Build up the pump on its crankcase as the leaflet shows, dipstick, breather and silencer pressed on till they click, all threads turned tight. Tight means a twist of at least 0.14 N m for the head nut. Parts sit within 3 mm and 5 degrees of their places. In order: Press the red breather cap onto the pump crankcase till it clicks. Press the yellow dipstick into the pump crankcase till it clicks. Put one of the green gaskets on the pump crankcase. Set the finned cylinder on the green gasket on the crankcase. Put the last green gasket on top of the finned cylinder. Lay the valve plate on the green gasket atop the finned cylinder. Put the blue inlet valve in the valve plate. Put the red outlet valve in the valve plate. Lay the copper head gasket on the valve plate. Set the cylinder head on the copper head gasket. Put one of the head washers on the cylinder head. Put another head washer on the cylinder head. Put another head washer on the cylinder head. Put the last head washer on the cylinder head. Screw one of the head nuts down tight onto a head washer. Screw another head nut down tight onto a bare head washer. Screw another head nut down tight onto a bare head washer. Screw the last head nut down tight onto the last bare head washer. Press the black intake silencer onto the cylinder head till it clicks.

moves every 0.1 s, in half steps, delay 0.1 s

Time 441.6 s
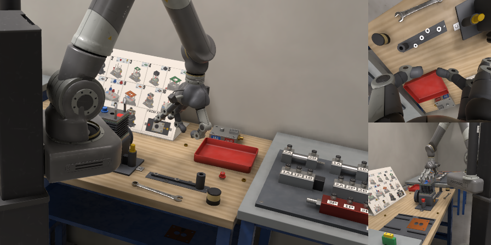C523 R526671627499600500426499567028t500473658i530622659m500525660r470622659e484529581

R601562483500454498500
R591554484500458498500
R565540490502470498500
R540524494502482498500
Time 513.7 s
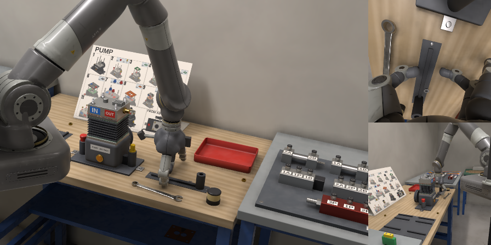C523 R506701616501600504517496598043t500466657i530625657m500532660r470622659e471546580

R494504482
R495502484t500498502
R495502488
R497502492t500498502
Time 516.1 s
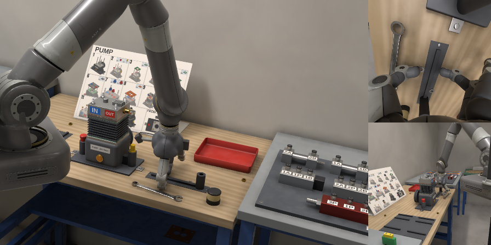C523 R505701612502600510517490598043t500466657i530625657m500532660r470622659e472544574

hold
hold
hold
R498490498500504500500t500509501m500491500r500502498
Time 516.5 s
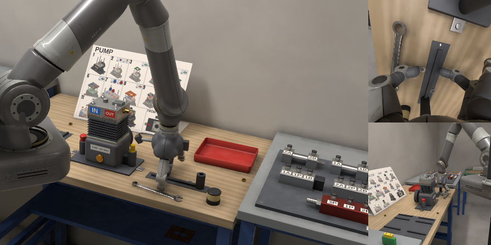C523 R505701612502600510517490598044t500465658i530625657m500532660r470622659e472544574

R498476498500512500500t500513500m500488500
R500468496498536502500t500513500m500488500
R499468492496560502500t500505497i500498502m500493496r500502498
R499474492494576503500t500498500i500500501m500497500r500503497
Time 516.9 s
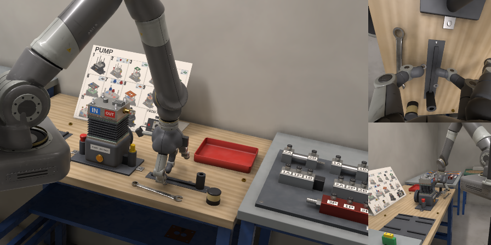C523 R505695611503600508542492590019t500477658i530624657m500520659r470621660e466540575

R499478492494586505500t500499500m500499501
R499480490496590504500t500502501
R501480490496590504500t500503498m500495498
R499482490497588506500t500511494i500497502m500482490r500501499
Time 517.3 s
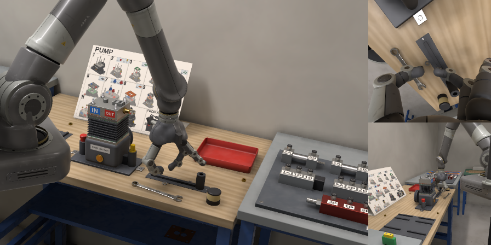C523 R505690609503600502590496543018t500477658i530623658m500518660r470621661e457537582

R501486492499582506500t500504498i500501499m500495498r500503497
R501490492498564504500t500500501i500504497m500506503r500505496
R499492494498542502500t500497503i500505496r500505496
R500496498500520502500i500503497r500505496
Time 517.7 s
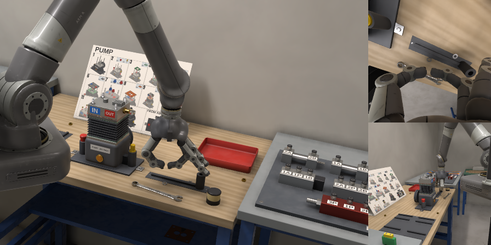C523 R505688607500600500600500495012t500481657i530624658m500516659r470623658e453537585

hold
R500502500500500500500r500501499
hold
R500500500
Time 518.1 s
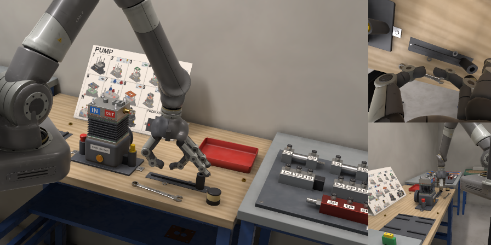C523 R505688607500600500600500492015t500479658i530625657m500518660r470625657e453537585

hold
hold
hold
hold
R500508500
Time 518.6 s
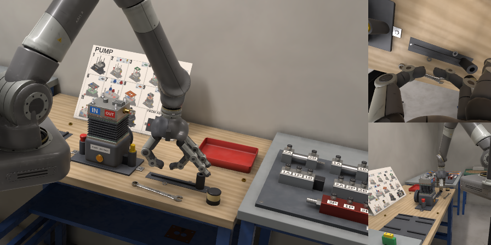C523 R505688607500600500600500493016t500479658i530625657m500518660r470625657e453537585

R500518500
R500534500
R500544500
R500548500
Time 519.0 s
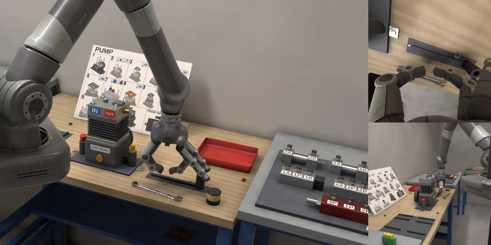C523 R505695607500600500600500493016t500479658i530625657m500518660r470625657e457541588

R500544500
R500532498
R498518500
R498508500
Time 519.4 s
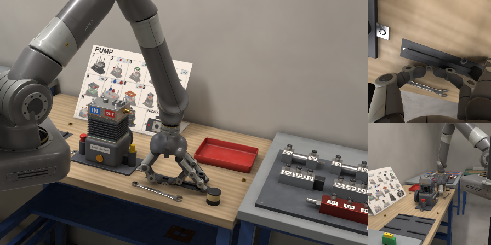C523 R505702607500600500600500493015t500479658i530625657m500518659r470625657e462545590

hold
Rm500501502
hold
Rt500505500m500498502
Rm500496501
Rt500505500
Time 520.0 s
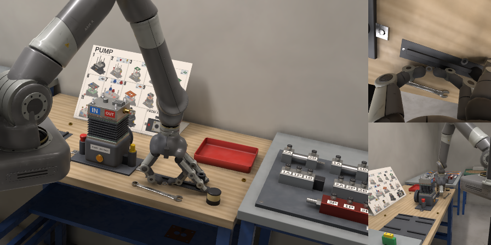C523 R505702607500600501600500493012t500481658i530625657m500517659r470625657e462545590

Rt500504500m500496501
Rt500499500m500501501
Rt500501498i500497503m500498499r500497502
Ri500493506m500496498r500493506
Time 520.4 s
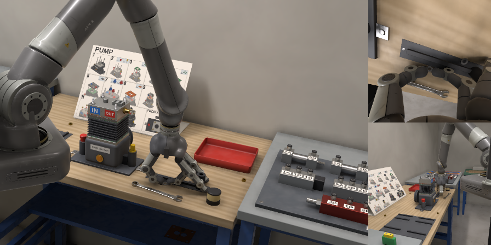C523 R505702607500600501600500493008t500483658i530625657m500515659r470624658e462545590

Rt500502499i500493506r500493506
Ri500492506r500492506
Ri500492506r500492506
Ri500492506r500492506
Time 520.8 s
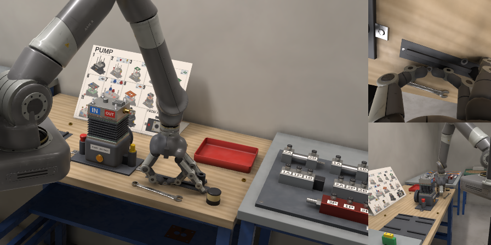C523 R505702607501600501600499493008t500483658i530617663m500514659r470618663e462545590

R498502500498498502500i500492506r500492506
R496498500
R496494500t500503498i500492505r500492505
R496494498500500504500i500492505r500492505
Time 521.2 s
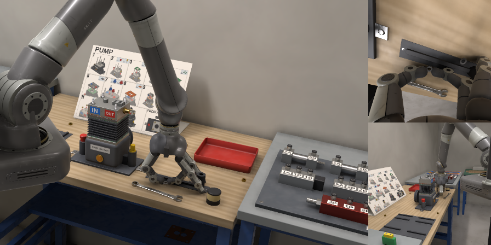C523 R505701607502600500600498493008t500483658i530612667m500514659r470612667e460545590

R498492498i500493505r500492505
Ri500492505r500492505
Ri500495503r500493504
Ri500498501
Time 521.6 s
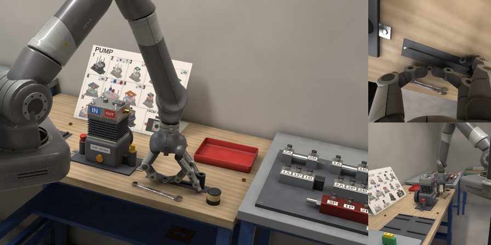C523 R505700607501600500600499493008t500483658i530606671m500514659r470605671e460544590

Rt500503499i500497501r500495502
hold
Ri500496502r500496502
Ri500495503m500496499
hold
